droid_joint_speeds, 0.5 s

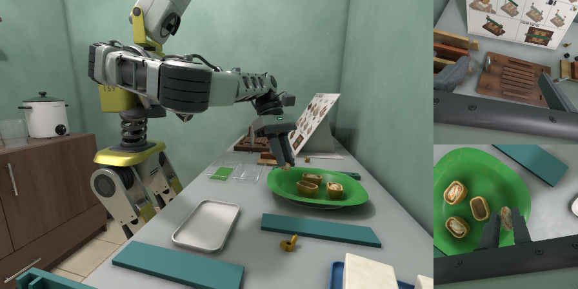R joints 76 31 -83 101 -126 102 111, 494 -163 102, 31 -32 -90, -70 -71 1, 20. L joints -24 45 72 125 -101 92 -9, 314 501 248, 76 -4 -65, -4 -100 1, 110. Torso joints 394. Base. Camera 454 -725 275, -24 94 -23, 97 24 -1

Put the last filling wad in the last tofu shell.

[0.02, -0.29, -0.05, -0.32, -0.07, -0.14, -0.21, 0.83, 0.00, 0.00, 0.00, 0.00, 0.00, 0.00, 0.00, 0.00, 0.000, 0.000, 0.000, 0.000]
